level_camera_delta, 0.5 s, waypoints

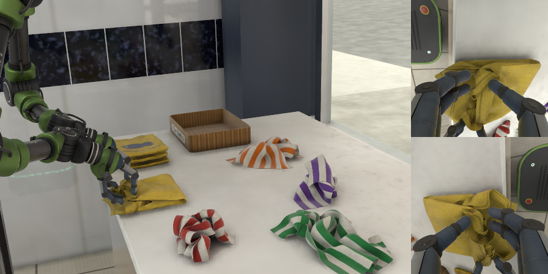R -256 592 1361, 35 91 21, -90 39 -21, 25, tips 0 -21 145, 12 21 146, -12 21 147. L -292 593 1476, 40 91 2, 86 -39 34, 26, tips 0 22 145, 12 -21 147, -12 -21 147. Base. Camera 644, -2 30 95, 100 5 0

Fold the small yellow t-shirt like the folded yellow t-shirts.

R497499499500500502493t500504499i500496499m500497499 L497499499500500502499t500500500i500500500m500501500
